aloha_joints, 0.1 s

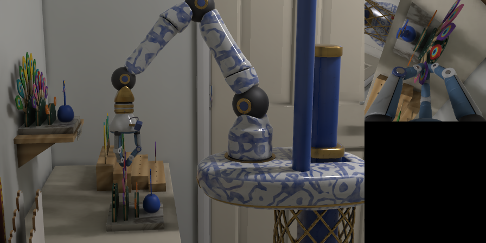R joints 33 24 38 119 -9 40 9, 451 32 945, 1 16 -99, 100 -1 1, 0, tips 0 -8 146, 5 4 146, -5 4 146. Torso joints 552. Base. Camera 385 1615 1394, -7 -98 -20, -100 7 -1
[0.583, 0.426, 0.664, 2.084, -0.155, 0.702, 0.161, 0.00, 0.000, -0.008, 0.146, 0.005, 0.004, 0.146, -0.005, 0.004, 0.146, 0.552, 0.000, 0.000, 0.000]

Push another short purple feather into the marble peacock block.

[0.563, 0.446, 0.650, 2.086, -0.170, 0.679, 0.177, 0.32, 0.000, 0.023, 0.122, -0.030, -0.017, 0.107, 0.031, -0.018, 0.107, 0.552, 0.000, 0.000, 0.000]
